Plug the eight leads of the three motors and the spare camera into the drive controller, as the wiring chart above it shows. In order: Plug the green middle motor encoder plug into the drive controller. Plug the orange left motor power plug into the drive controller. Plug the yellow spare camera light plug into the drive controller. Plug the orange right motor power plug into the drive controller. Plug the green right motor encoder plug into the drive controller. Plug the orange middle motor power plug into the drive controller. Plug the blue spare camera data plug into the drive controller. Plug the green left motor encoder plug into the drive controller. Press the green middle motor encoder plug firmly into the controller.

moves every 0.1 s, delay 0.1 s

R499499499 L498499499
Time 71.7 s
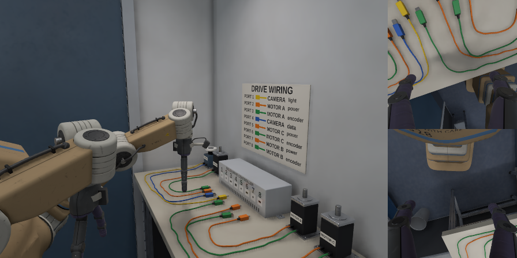C511 R445587376500600500499500600126t500426646i500574647e426543323 L490587474500600500501500400126t500575646i500426647e443552443

R499498499 L498498499
R498495499e502498501 L498495499e502500502
R498492498e501494501 L498490498e501496502
R498488498e500490501 L498486498e500491502
R498485499e501488501 L496482499500500499500e499488502
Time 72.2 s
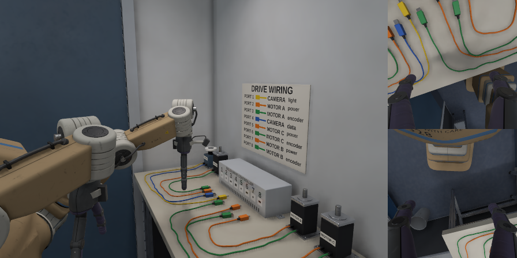C511 R445584376500600500499500600126t500426646i500574647e426540323 L490584474499600500501500400126t500575646i500426647e442549443

R499481499e500485501 L495476499500500498500e497482502
R498478499500500499500e500483501 L493470499500500497500e496478501
R498475499e501482501 L493466498500500497500e495477502
R499471499e501481500 L493462499501500497500e494475502
R499473498e501481500 L493465499e495476502
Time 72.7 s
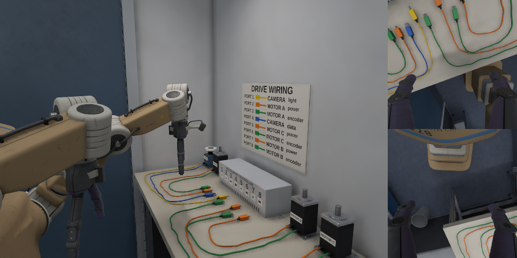C511 R445572376500600500499500600126t500426646i500574647e425531323 L488569474504600500501500400126t500575646i500426647e439537443

R499477498e501481501 L493469499500500498500e496478502
R499477499e501481501 L494470499e496478502
R499477499e501481501 L494471499500500498500e497478502
R499477499e500481501 L494471499e497478501
R499478499e500481501 L494473498500500498500e497478501
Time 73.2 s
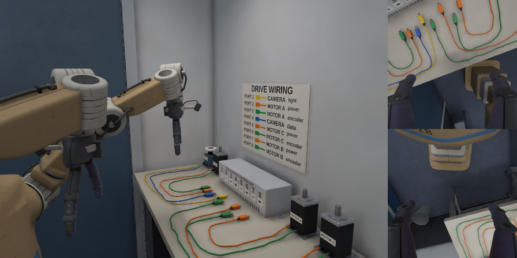C511 R445561376500600500499500600126t500426646i500574647e424520324 L485554474507600500501500400126t500575646i500426647e436524443

R499477499e500480501 L495471498e497478502
R499478498e499479501 L495473499500500498500e498478501
R499477498e499478500 L495471499e498477501
R498476499e499478501 L494470499e497477501
R498476499e499478501 L494470498500500499500e497477501
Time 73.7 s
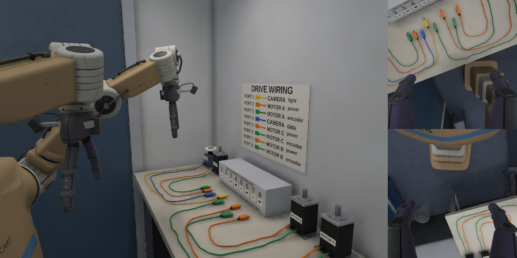C511 R445549376500600500499500600126t500426646i500574647e423508324 L484540474509600500501500400126t500575646i500426647e433511443

R498475499e498478501 L494471498500500498500e497477501
R498476498e498478500 L495472498e498478501
R497475498500500499500e498478501 L496473499e499479501
R496475498e498478501 L496473499500500499500e499479502
R496474499501500499500e498478501 L496472499e499478501
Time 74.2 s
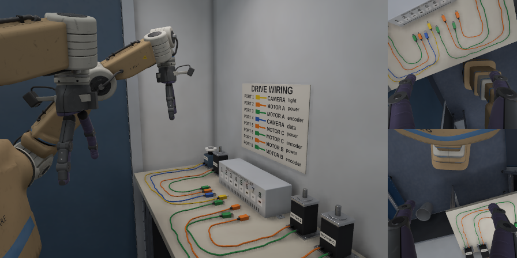C511 R444537376501600500499500600126t500426646i500574647e421496324 L482526474511599500501500400126t500575646i500426647e431498443

R496476499501500499500e499479501 L495474499500500498500e499479501
R496475498500500499500e499479501 L495473498e499479501
R497475498500500499500e499479501 L496473498e499479501
R497475499500500499500e499478501 L496474498e500479501
R497475499500500499500e499478501 L496475499500500499500e500479501
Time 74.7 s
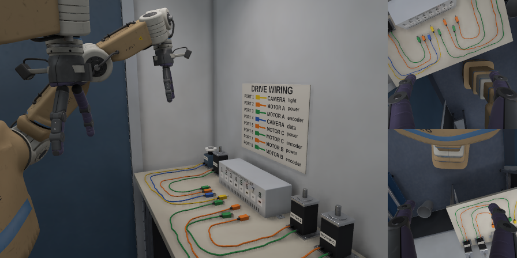C511 R443525376503600500499500600126t500426646i500574647e419484323 L481513474512599500501500400126t500575646i500426647e429486443

R496474499500500499500e499479501 L496473499e499478501
R496475498e499479501 L496474499e500479501
R497476498500500499500e500479501 L496475498501500499500e501480501
R498477498e500480501 L497476498e501480501
R498477498e500479501 L497475498500500499500e500480501
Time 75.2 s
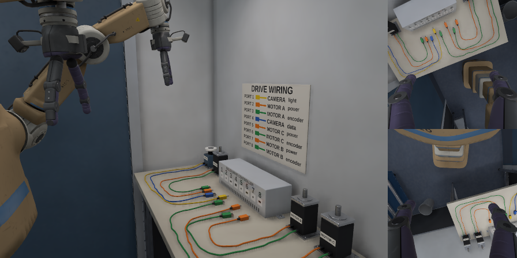C511 R443513376504600500499500600126t500426646i500574647e418473323 L480500474514599500501500400126t500575646i500426647e428474443

R497476499500500499500e500480501 L497475499e500480502
R497476499e500479501 L496476499e501480502
R497477499e501479501 L496476499e501479501
R497476498e501479501 L497474498e501479501
R498476498e501479501 L498475498500500499500e501480501
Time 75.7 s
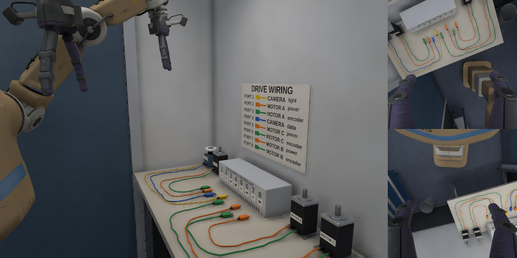C511 R442501376505600500499500600126t500426646i500574647e417461324 L479488474514599500501500400126t500575646i500426647e427463443

R498475498e501479501 L497475498e501479501
R498477498501500499500e501479501 L497477498e501480501
R497480498e500479501 L497478498e502480500
R498484498e500480502 L498483498e502481499
R498487499e501485502 L498486499e502485500
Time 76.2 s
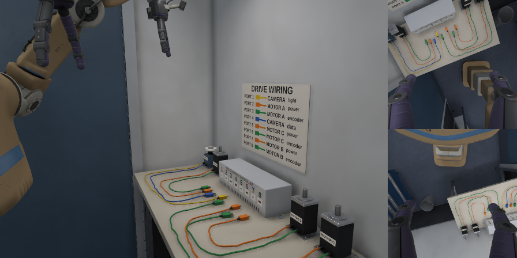C511 R442491376505600501499500600126t500426646i500574647e416449324 L479478474515599500501500400126t500575646i500426647e427451443

R498491499e502493502 L498491499e502492501
Re502498501 L498494498
R499497498
hold
R498498498
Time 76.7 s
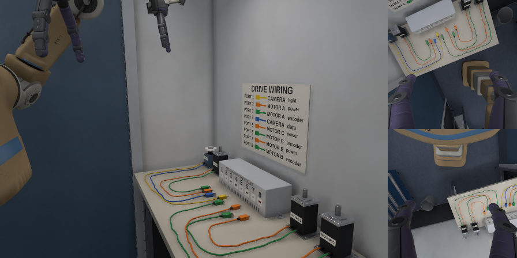C511 R442488376505600500499500600126t500426646i500574647e416447324 L479476474515599500501500400126t500575646i500426647e427449443

hold
hold
B500503496
B501512487
L498499500 B502523474
B503535461
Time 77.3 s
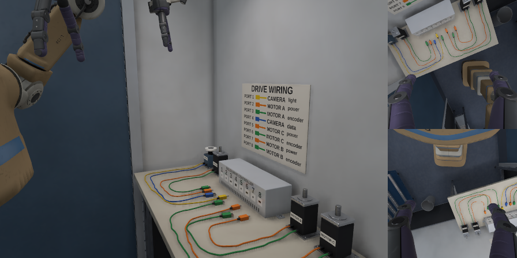C511 R442488377505600501503499600126t500426646i500574647e415447327 L483475474515599500497500400126t500575646i500426647e430449446

R499499503499500500500 B504546450
R499499503 B505553442
B506560433
B507563430
B507563430
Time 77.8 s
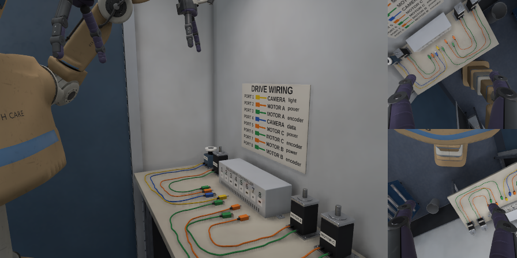C511 R447488391505600499523500597126t500426646i500574647e410447347 L507476478515599496477500403126t500575646i500426647e449449460

B507562432
R498499498 B506557437
B505551444
B504542454
B502531466
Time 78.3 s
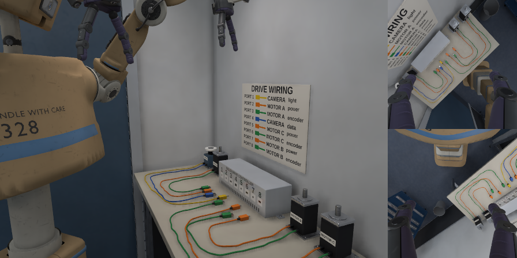C511 R456488403505600497543500590126t500426646i500574647e409447366 L532476475513599493457500410126t500575646i500426647e471449469

B501519479
hold
hold
hold
hold
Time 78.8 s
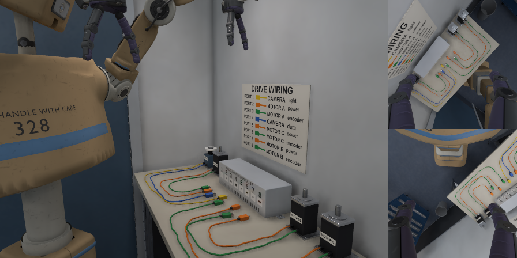C511 R456488404505600498547500588126t500426646i500574647e409447370 L535475473513599493453500411126t500575646i500426647e474448470

hold
hold
hold
hold
L495501508507503502500t500497500i500504500
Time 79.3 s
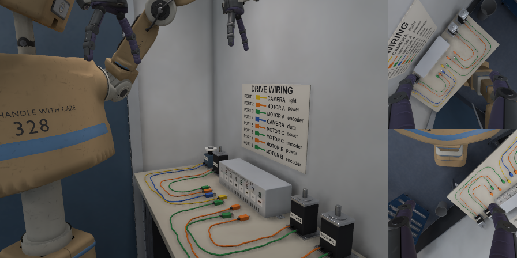C511 R457488405505600497546500589126t500426646i500574647e409447370 L536476473513599493454500411126t500575646i500426647e475449470

L494505520514506505500t500488500i500512500e497498497
L494508527519508506500t500488500i500512500e493496495
L496508527520510505500t500490500i500511500e491496493
L500513525521512504500t500493500i500511500e491497490
L504519521520514502500t500495500i500511500e491498488
